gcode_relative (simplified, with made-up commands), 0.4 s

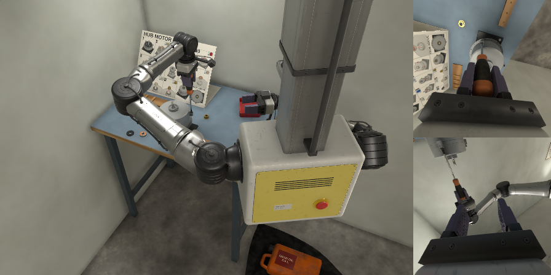R 452 63 1008, -3 100 0, -100 -3 0, 56. L 561 286 1067, 0 -1 -100, -89 45 0, 29. Base. Camera -668 272 1922, 72 -3 -69, -8 -100 -4

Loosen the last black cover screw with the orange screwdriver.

T2 G91 G1 X2.7 Y-0.6 Z0.1 A-0.1 B0.0 C48.0 S23.0
